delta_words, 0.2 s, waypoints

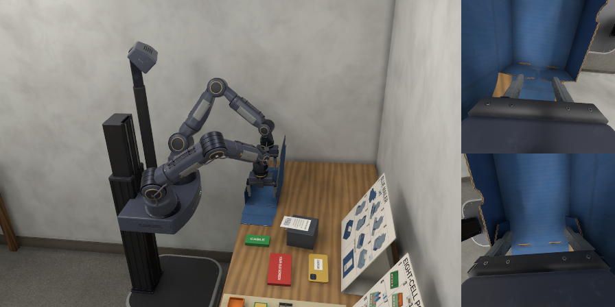R 91 1084 1689, 4 99 16, 98 0 -21, 110. L 134 1046 1881, 1 100 -1, -98 1 18, 60. Base. Camera 1127, -3 45 89, 100 6 0

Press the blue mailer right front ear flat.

R down 1 away 1 tipaway 0 close 30 L left 3 down 14 away 1 tipleft 1 open 2 B500500500
